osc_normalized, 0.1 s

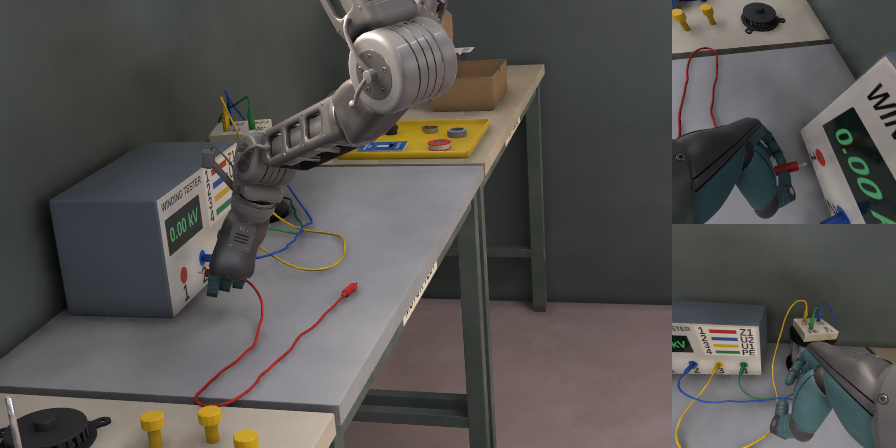R 130 -202 943, 14 46 -88, 95 -30 0, 12, tips 17 28 106, 17 67 108, 6 43 74, -10 40 66. L 235 137 825, 46 -55 -69, -3 -79 61, 2, tips 18 -34 106, 19 -57 108, 7 -45 63, -10 -43 56. Base. Camera -440 1615 1422, 29 -90 -31, -96 -28 -9

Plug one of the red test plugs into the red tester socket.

[0.000, 0.000, 0.000, 0.000, 0.000, 0.000, 0.76, 0.000, 0.000, 0.000, 0.000, 0.000, 0.000, 0.000, 0.000, 0.000, 0.000, 0.000, 0.000, 0.007, -0.003, -0.004, -0.005, -0.002, 0.006, 1.00, 0.000, 0.000, 0.000, 0.000, 0.000, 0.000, 0.000, 0.000, 0.000, 0.000, 0.000, 0.000, 0.000, 0.000, 0.000]
